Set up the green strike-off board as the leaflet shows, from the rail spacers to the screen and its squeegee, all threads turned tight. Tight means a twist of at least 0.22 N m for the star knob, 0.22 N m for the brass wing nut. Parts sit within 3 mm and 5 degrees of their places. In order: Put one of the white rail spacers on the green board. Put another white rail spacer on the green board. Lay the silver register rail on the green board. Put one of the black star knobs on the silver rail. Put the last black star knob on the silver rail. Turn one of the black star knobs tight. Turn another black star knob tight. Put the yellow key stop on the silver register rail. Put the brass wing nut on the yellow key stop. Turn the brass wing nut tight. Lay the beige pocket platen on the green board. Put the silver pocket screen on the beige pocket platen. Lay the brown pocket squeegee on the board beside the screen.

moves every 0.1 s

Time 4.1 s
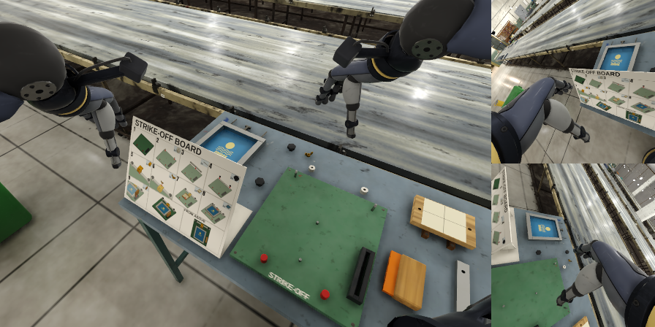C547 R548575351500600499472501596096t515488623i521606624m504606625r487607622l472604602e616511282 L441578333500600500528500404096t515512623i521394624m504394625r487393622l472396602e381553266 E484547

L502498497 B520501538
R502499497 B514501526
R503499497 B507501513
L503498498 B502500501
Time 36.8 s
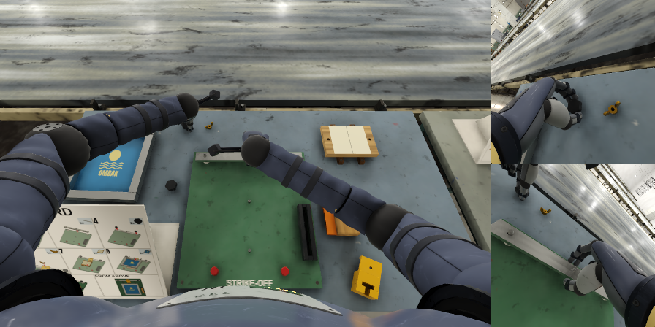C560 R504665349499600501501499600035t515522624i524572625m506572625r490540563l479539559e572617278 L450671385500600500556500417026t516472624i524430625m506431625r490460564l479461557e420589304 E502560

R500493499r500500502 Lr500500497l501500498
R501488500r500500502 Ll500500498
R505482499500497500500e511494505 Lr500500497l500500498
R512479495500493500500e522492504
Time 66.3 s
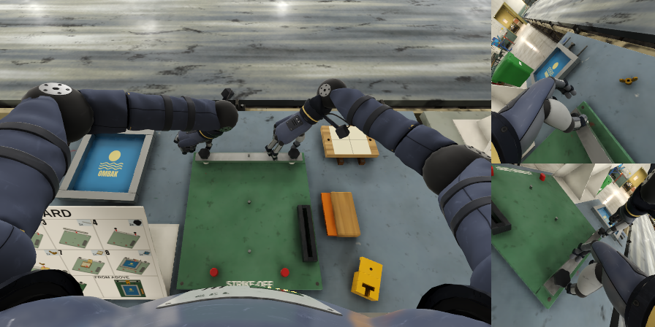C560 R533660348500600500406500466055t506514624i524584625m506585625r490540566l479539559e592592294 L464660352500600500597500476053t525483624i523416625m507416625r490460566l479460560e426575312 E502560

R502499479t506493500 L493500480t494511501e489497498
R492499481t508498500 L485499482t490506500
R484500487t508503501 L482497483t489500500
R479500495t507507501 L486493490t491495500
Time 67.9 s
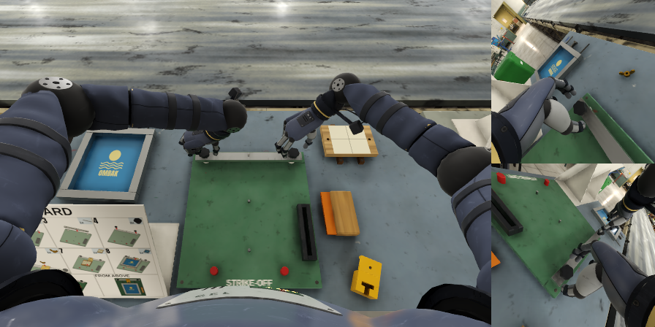C560 R539655349499600500406500466059t515510624i524584625m506585625r490540566l479539559e596591293 L469655349500600500597500476060t515491625i523416625m507416625r490460566l479460560e427573314 E502560

hold
hold
hold
hold
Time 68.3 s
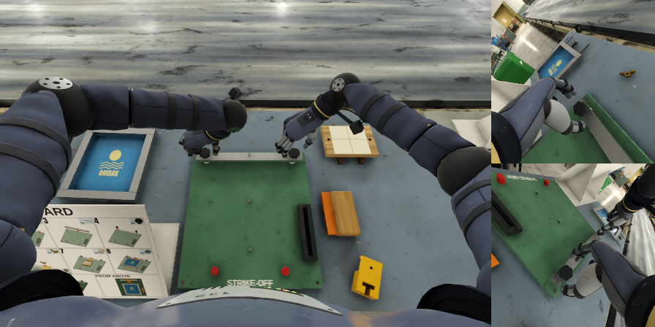C560 R539655349500600500406500466059t515510624i524584625m506585625r490540566l479539559e597591293 L469655349500600500597500476060t515491625i523416625m507416625r490460566l479460560e428573314 E502560

R502500500e502496502 L502500500
hold
hold
hold
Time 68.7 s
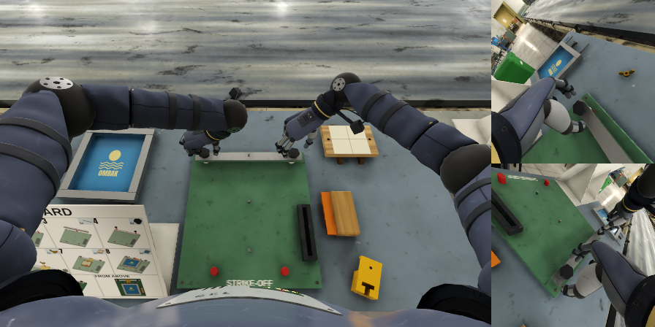C560 R540655349500600500406500466059t515510624i524584625m506585625r490540566l479539559e597589293 L470655349500600500597500476060t515491625i523416625m507416625r490460566l479460560e428573314 E502560

hold
R500504500500502500500t500505500i500496500m500496500 L500502500500496500500t500497500i500504500m499504500
R501508500500504500500t500506500i500495500m500495500 L500505500500491500500t500496500i500505500m499505500
R501512500500505500500i500495500m500495500 L500510500500485501500t500496500i500505500
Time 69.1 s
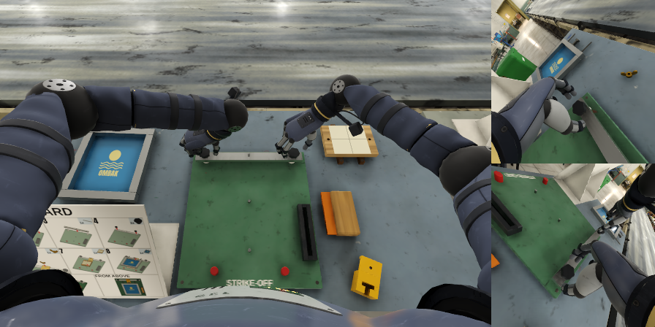C560 R539657349500600500405500468053t515513624i524581625m506582625r490540566l479539559e597590293 L469656349500600500598500482055t515489625i523419625m506419625r490460566l479460560e429575314 E502560

R500514500500506500500t500508500i500492500m500492500 L501513500500483501500t500496500i500505500m500504500
R500510499500504500500t500511500i500488500m500488500 L501511500500488500500t500496500i500504500m500504500
Rt500510500i500488500m500488500 L500506500500494500500t500492500i500507500m500508500
R500500500t500510500i499488500m500488500 L500503500t500489500i500512500m500511500
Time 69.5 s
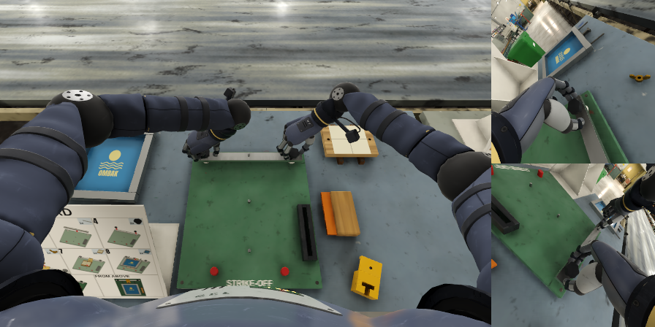C560 R540661348500600500403500474031t515523624i524569626m506570626r490540566l479539559e597592292 L469660349499600500600501501044t515484625i523425625m506424625r490460566l479460560e433579313 E502560

Rt500510500i499500500m500499500 L500501500500499500500t500489500i500512500m500511500
Rt500505499i499497499m500497499 L500500500t500489500i500511500m500511500
Rt502517495i499491497m500492496r500500498l500501498 Lt500490500i500499500m500504500
Rt503527490i498483495m499485494r500500497l501500497 Lt501490497i499506498m500504498r500500499l500500499
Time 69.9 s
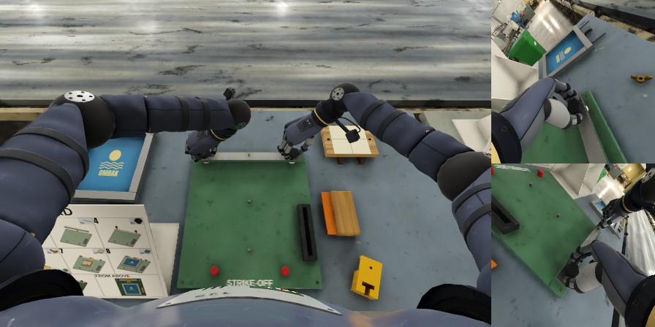C560 R540661349500600500403500474027t515526625i524568626m506568626r490540566l479539559e597592292 L470661349499600499600501502026t515474625i524433626m506434626r490460566l479460560e434579313 E502560

Rt503529488i498483494m499484493 Lt502479492i498513495m500509495r500500497l500500497
Rt503531488i497481494m499482493r500500497l501501498 Lt503471488i497519494m500515493
R499498500500503500500r500500497l501500498 Lr500500497
R500498500500519500500m500484494l500500498 Lt504471489i498518494m499515494r500500497l501500498
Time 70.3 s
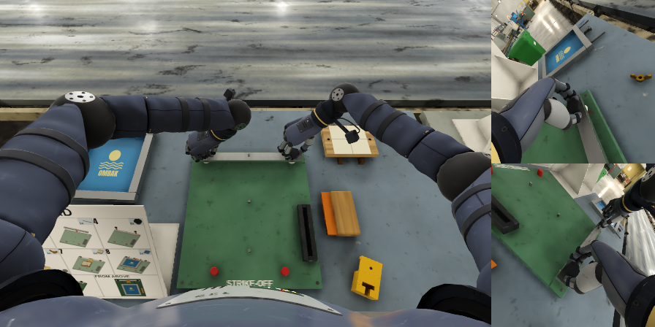C560 R540661348500600500403500475023t515528624i524566625m505565625r490540562l479540556e598592291 L470661348500600499600500501022t515471624i523435625m506436624r490460563l479460557e434580312 E502560

R500498500501536500500m500485494r500500497l500500498 L500497500501503500500l501499498
R500498500501542500500 L500497500501518500500r500500497l500499498e491490502
R500498500501542501500r500501497l500501498 L500497500500534500500m500513494r500500497l500500498
R500498500501541501500e516507477 L500497500500541500500
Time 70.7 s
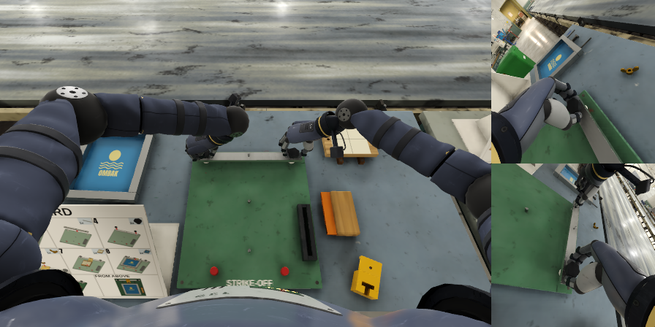C560 R539661348501600500406501533023t515528624i524566625m506565625r490540559l479540553e608593281 L469661349499600500597500475021t515471624i525435625m505436624r491460560l479460554e430577313 E502560

R499498500500541501500e505522472 L500497500500541500500r500499497l500500498
R499498500500542501500r499501498l500501498e493533470 L500497501500542500500e477480500
R500498501501544500500 L500497501500545500500
R500498501501546500500 L501497501501546499500r499499499l500499499e473479496
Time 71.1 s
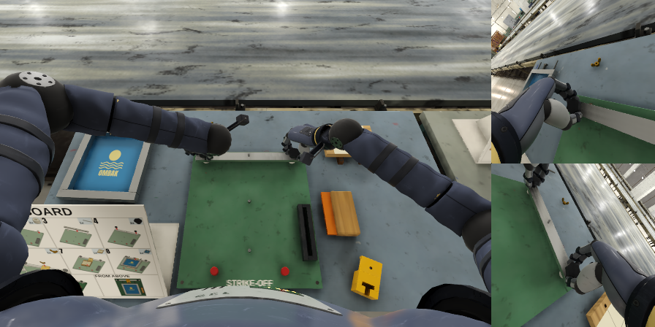C560 R539661348500600500444500583022t512528624i524565625m506566625r490541556l478541551e607605270 L469661348499600500561500421021t516471624i525435625m506436624r491459557l479460552e420569313 E502560

R501498502501546500500t507530488i497484495r500502499 L501497501501546499500e468484491
R502497502501534500500 L501497501500546500500e465492486
R502497502501516499500t511531488 L502497500500546500500t501471488r500498499l500499499e465496483
L502496500501534499500
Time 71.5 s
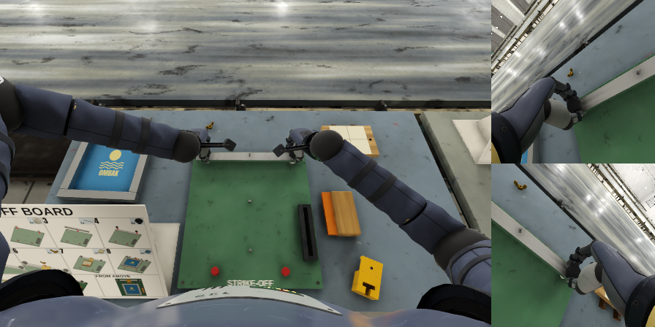C560 R540661348499600500488500599022t508528623i525563625m506566626r490543556l478541551e600614265 L470661348499600500495499400020t520471624i524435625m505438624r490458556l478458552e406565307 E502560

Rt514531488i497486495m499484492 L503496500501515499500t497472488m500511495
Lt495472489i497518494
hold
Rt514530489m500485493 Lt496473490m500509496
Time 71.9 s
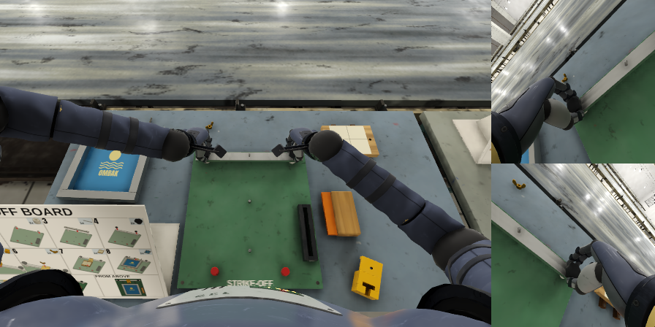C560 R539661348500600500488500599021t509528623i525563625m505565625r490543556l478541551e599614265 L469661348499600500483500402019t522471624i524435625m505439624r490457556l478458551e404564306 E502560

R503497501500496500500t507515496i498493498m500493497 L503496500500496499500t496487496i499509498m500505498
R503497501500489500500t499500500i500501500m500501500 L503496500500488499500t500501500i501500500m501500500
R503497501500489499500t499498500i500501500m500502500 L503496500500488500500t500502500i500498500m500498500
Rt499498500i500502500m500503500 L503497499t501502500i500497500m500497500
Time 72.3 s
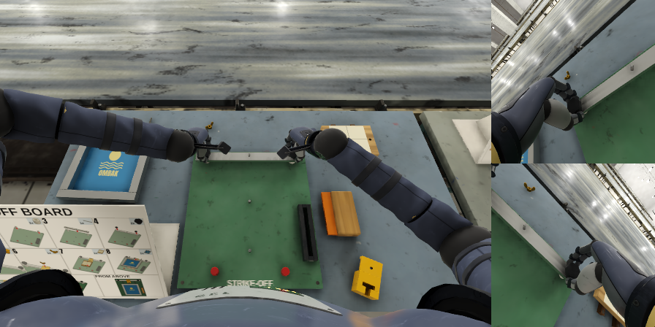C560 R539661348500600500476500597026t510525624i525565625m505567626r490543556l478541551e602611266 L469661349500600500494500400024t520474624i525433626m505437625r490457556l478458551e404566306 E502560

Rt499498499i500503499m500503499 Lt501502499i499496499m500497499
Rt501494500i500508500m500508500r500498502l500499501 L501499499t499506500i500492500m501492499r500501502l500501502
Rt504494500i499509500m501506500r500499504l500499503 L500500499500499500500t496507500i500494500m501491499r500501504l500501503
Rt504496500i498506500r500497505l501497504 Lt495505501m502492500r500503505l501502506
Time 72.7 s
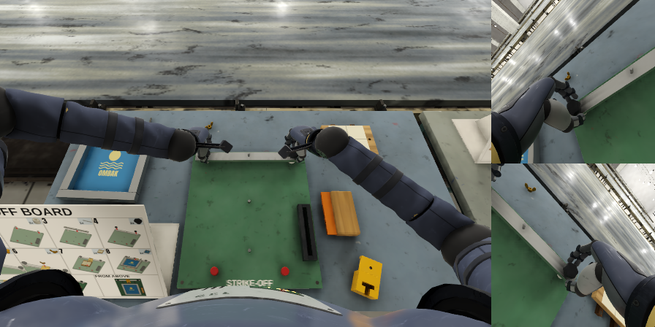C560 R540660349500600501476499597039t511519624i525573625m505574625r490541557l478541552e602611266 L470660349500600500495500400038t520479624i524426625m505428624r490458558l478459553e405566307 E502560

R500497500t504500500r500499506l501499506 L499497499t496501500m501497500r500501506l500501503
R499491500i499499500l500500504 L499491500m500500501l501502504
R502484498500498500500r500500504l500500503 L497483500500498500500t499499500r500499504l501501503
R507479494500495500500l500500502 L494478500500495500500r500500502l501501503e494486499
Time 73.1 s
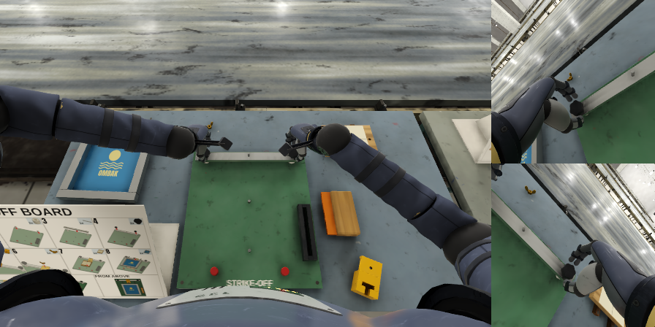C560 R540657348500600500474500597040t515519624i524575625m506574625r490540564l478539557e603610267 L469656349500600500497500400041t516481624i524426625m506425625r490459564l479461558e403564306 E502560

R518479488500489500500r500500502 L487479500500490500500r500500502e491486497
R529484481500482500500r500500502l501500501 L479483501500484500500r500501501l500500501e490491495
R537488476499477500500 L473485502500480500500e489495493
R539489474499475501500 L471486502500478501500e488493493
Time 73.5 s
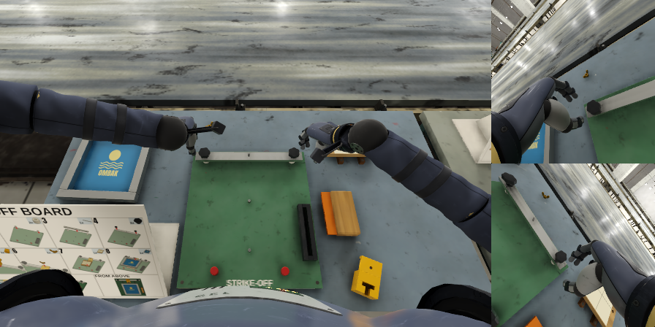C560 R551649341501600500451500587040t515519624i524574625m506574625r490540566l479539559e618599261 L461648349500600501519501402040t516481624i524426625m506425625r490460566l479461559e398559304 E502560

R540488474500475501500 L469487502500478501500e489494493
R540488474500475500500 L469486503500478500500e490495493
R540487474499475500500 L470484503499477500500e491492494
R541487474499475500500 L469484502499477500500
